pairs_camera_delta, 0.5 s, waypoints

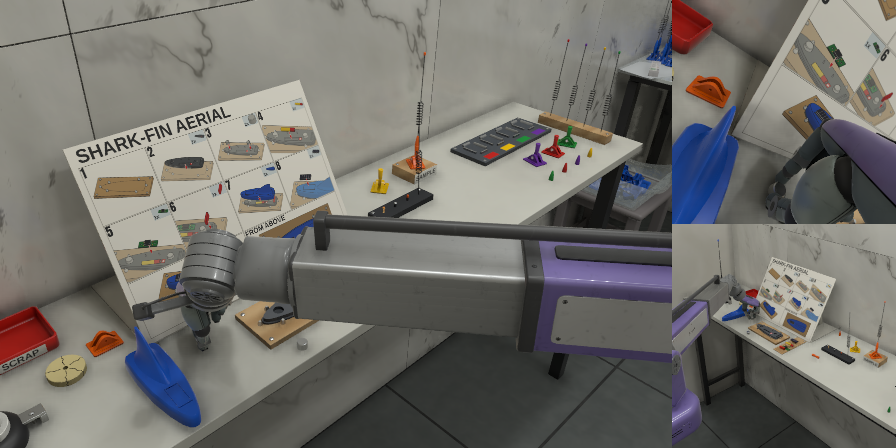R -197 163 880, 0 84 54, -39 -50 77, 0, tips 15 35 122, 16 60 122, 6 33 80, -9 30 73, -17 31 64. Base. Camera 629, 0 -84 -54

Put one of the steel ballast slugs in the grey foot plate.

position x=+1 y=-6 z=-4 thumb thumb_x=+2 thumb_y=+16 thumb_z=-6 index index_x=+2 index_y=-14 index_z=-4 middle middle_x=+1 middle_y=-2 middle_z=-8 ring ring_x=+0 ring_y=-2 ring_z=-7 little little_x=+0 little_y=+0 little_z=-5 | base forward=+0 left=+0 turn_left=+0.0
